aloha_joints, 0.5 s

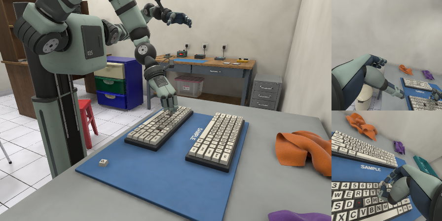R joints 138 -4 19 119 40 7 66, 502 -197 71, 16 12 -98, 62 -79 0, 4, tips 14 25 91, 15 48 92, 6 37 60, -8 34 54. L joints 150 92 64 130 43 -9 -2, 446 223 343, 22 -88 -42, -98 -20 -9, 81, tips 13 10 103, 18 -89 104, 3 -89 105, -11 -90 102. Torso joints 686. Base. Camera 620 -776 311, -21 90 -37, 97 23 0
[2.616, 1.605, 1.120, 2.262, 0.743, -0.159, -0.043, 1.00, 0.013, 0.010, 0.103, 0.018, -0.089, 0.104, 0.003, -0.089, 0.105, -0.011, -0.090, 0.102, 2.404, -0.063, 0.337, 2.081, 0.697, 0.121, 1.144, 0.06, 0.014, 0.025, 0.091, 0.015, 0.048, 0.092, 0.006, 0.037, 0.060, -0.008, 0.034, 0.054, 0.686, 0.000, 0.000, 0.000]

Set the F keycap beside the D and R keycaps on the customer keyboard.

[2.616, 1.604, 1.120, 2.263, 0.742, -0.158, -0.041, 1.00, 0.013, 0.010, 0.103, 0.018, -0.089, 0.104, 0.003, -0.089, 0.105, -0.011, -0.090, 0.102, 2.340, -0.193, 0.441, 1.928, 0.879, -0.209, 1.510, 0.02, 0.014, 0.027, 0.090, 0.015, 0.046, 0.091, 0.006, 0.037, 0.060, -0.008, 0.034, 0.054, 0.686, 0.000, 0.000, 0.000]
